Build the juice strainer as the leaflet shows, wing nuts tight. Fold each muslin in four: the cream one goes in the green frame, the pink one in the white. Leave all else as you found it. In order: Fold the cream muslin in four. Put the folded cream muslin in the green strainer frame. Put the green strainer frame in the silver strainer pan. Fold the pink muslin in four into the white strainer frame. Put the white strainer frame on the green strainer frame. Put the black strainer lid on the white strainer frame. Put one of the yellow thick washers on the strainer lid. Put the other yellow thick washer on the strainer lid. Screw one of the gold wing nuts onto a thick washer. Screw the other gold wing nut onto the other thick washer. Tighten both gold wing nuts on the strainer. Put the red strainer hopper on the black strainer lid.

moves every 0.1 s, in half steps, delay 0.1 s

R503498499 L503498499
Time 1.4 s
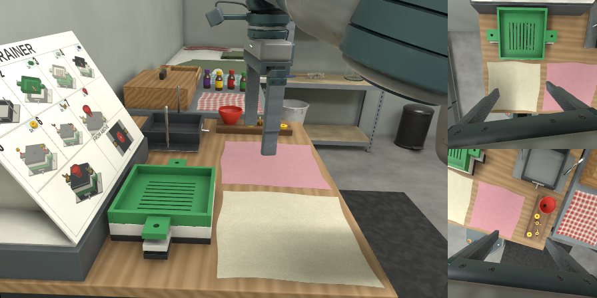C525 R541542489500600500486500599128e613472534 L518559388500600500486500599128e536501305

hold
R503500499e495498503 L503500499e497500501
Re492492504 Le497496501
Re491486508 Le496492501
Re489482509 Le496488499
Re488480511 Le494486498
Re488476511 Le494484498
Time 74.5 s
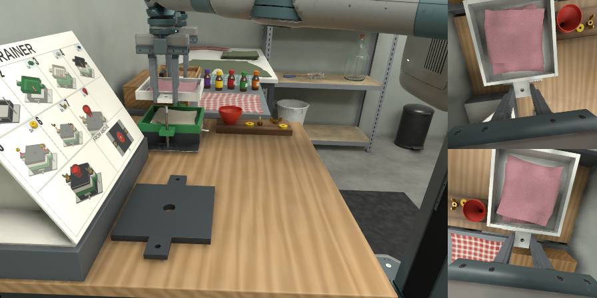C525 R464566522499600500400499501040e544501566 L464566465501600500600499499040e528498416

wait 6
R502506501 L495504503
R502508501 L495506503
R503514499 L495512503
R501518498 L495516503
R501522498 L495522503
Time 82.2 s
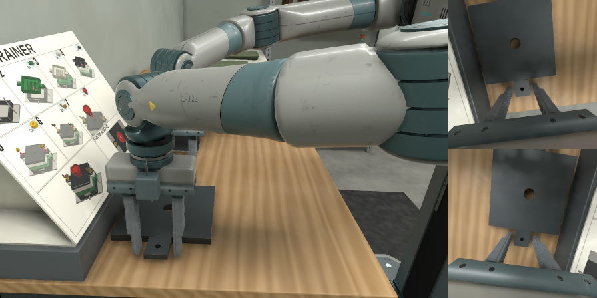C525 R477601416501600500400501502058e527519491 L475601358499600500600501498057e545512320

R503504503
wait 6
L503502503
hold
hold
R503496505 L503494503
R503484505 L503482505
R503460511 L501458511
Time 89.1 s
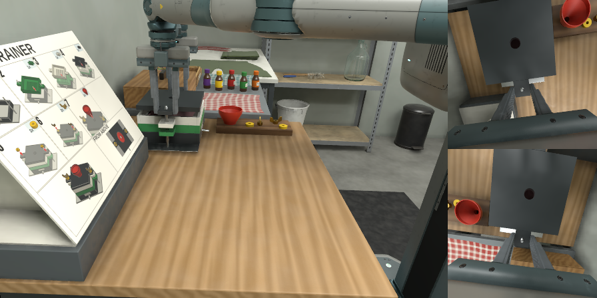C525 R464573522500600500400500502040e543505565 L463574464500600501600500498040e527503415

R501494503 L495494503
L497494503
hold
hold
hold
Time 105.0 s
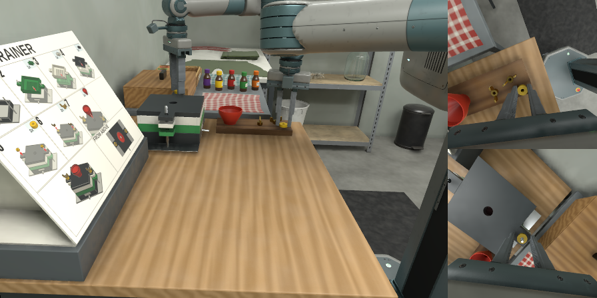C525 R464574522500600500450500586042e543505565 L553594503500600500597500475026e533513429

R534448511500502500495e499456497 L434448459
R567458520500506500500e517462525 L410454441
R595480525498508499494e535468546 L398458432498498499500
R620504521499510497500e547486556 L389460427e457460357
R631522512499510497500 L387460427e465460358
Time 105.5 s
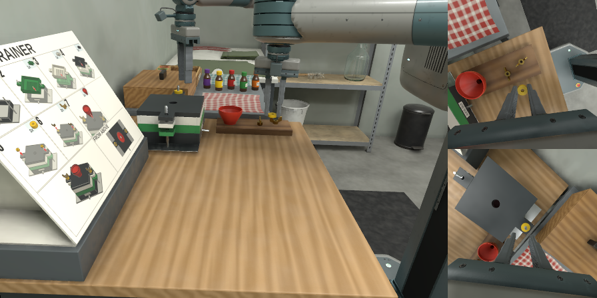C525 R475565525499600500452499588036e553500577 L538582492500600501597500476026e527505415

R635532494499508497500 L386460426499498502500e471458360
R636540484499508497500 L386462426
R635544475499508497500 L385464428499496502500
R635546473499508497500 L384464432
R636548472498508499500 L379468445
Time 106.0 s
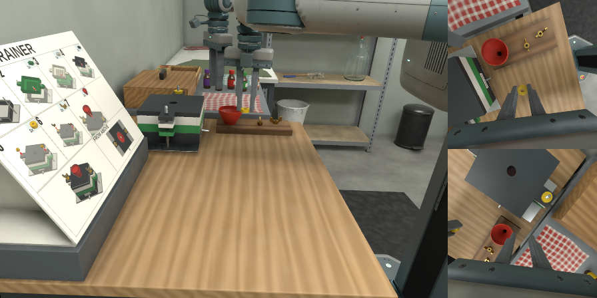C525 R499571523499600501457499590036e564503588 L517574478500600501597500477026e524499402

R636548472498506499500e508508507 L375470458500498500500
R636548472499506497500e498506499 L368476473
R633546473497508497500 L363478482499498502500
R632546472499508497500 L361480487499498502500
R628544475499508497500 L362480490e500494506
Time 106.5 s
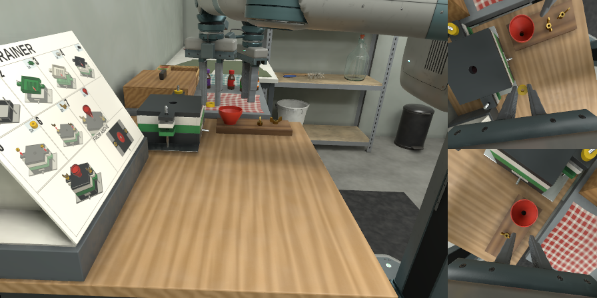C525 R526579517499600501462499592036e575506595 L491568469501600501598499479026e524497399

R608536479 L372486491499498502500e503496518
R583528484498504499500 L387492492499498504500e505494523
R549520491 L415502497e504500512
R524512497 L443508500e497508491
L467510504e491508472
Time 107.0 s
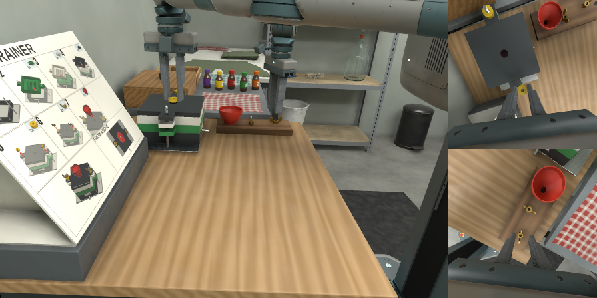C525 R547586513499600501465499594036e580510598 L467565466501600501598499480026e527497413

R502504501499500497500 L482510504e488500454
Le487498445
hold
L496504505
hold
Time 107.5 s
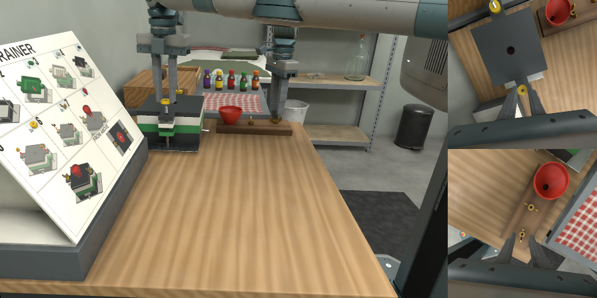C525 R548586512500600500466500594036e580510598 L463566466499600500598501480026e528498418

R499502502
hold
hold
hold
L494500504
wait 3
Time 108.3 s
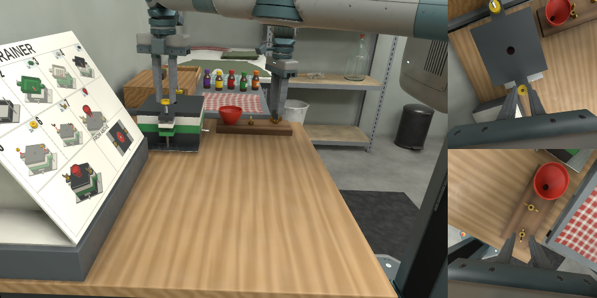C525 R548586512500600500466500594036e580510598 L463566466500600500598500480026e528499418

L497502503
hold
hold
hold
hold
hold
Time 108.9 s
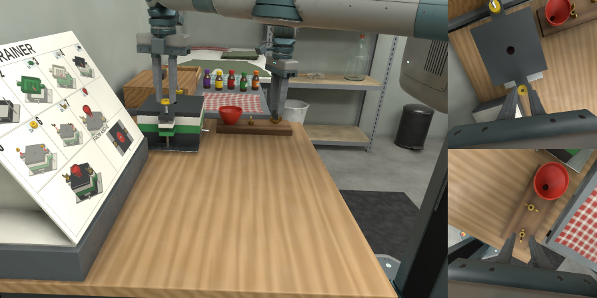C525 R548586512500600500466500594036e580511598 L464566466500600500598500480026e528498417

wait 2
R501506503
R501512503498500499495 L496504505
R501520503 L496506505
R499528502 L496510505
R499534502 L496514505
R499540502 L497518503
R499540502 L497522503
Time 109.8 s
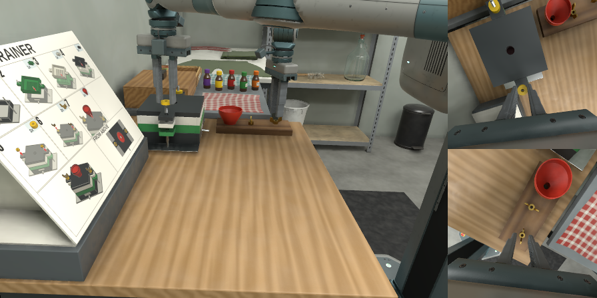C525 R548589512500600500466500594031e580512598 L464567466500600500598500480026e528499417

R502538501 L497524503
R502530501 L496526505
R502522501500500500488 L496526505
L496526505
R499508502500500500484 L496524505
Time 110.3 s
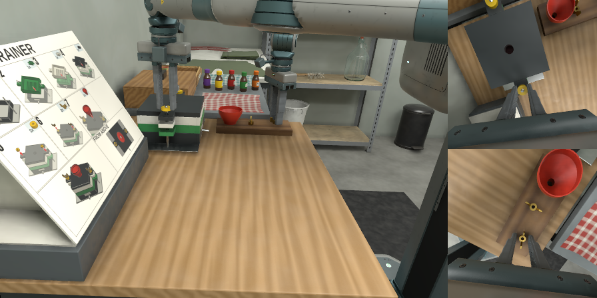C525 R548596512500600500466500594019e579516597 L464572466500600500598500480026e528502417

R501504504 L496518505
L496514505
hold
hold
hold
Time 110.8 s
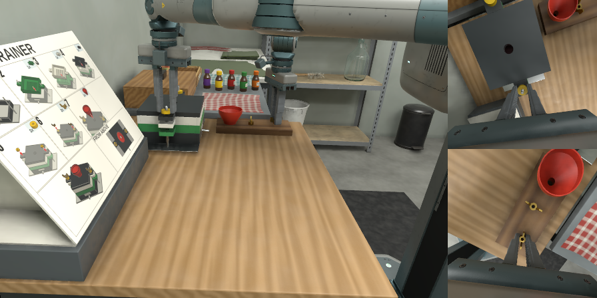C525 R548596512500600500466500594016e580516597 L464573466499600500598501480026e528503417

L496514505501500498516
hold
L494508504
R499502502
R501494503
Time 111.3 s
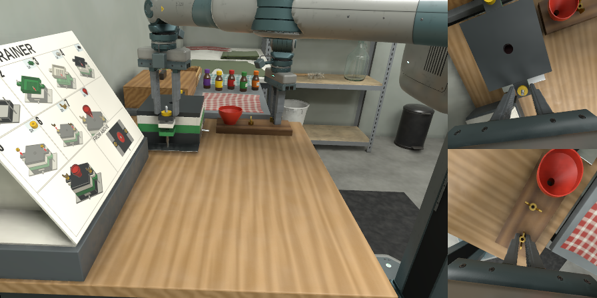C525 R548596512500600500466500594016e580516597 L464575466500600500598500480042e528504418

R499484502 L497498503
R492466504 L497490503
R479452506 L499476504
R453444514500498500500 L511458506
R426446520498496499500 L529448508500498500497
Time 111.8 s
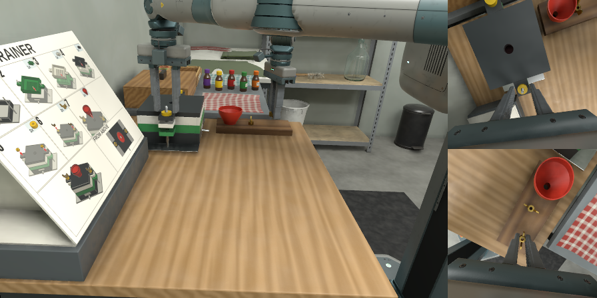C525 R545589513500600500466500594016e580512597 L464571466500600501598500480042e528501416

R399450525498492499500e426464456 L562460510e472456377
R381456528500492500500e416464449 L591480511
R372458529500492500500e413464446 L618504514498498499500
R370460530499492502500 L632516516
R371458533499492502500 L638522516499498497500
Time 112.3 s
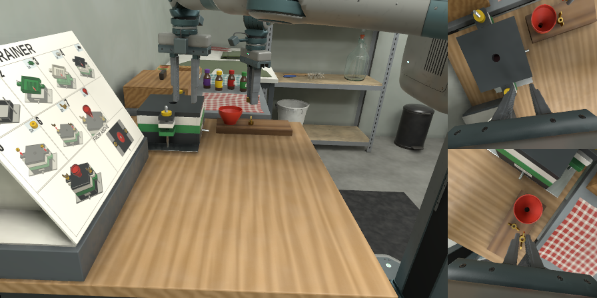C525 R525580518501600500461501592016e575508595 L479566468499600500598501482039e525496405

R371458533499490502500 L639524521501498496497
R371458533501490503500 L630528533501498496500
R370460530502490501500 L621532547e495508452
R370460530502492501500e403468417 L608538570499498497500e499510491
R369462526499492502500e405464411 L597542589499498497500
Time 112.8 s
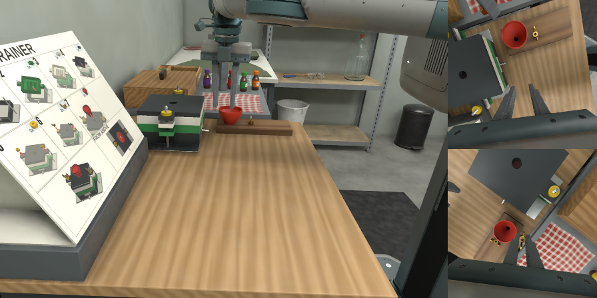C525 R498571524501600499455501589016e565504588 L505571473499600500599501483036e524496398

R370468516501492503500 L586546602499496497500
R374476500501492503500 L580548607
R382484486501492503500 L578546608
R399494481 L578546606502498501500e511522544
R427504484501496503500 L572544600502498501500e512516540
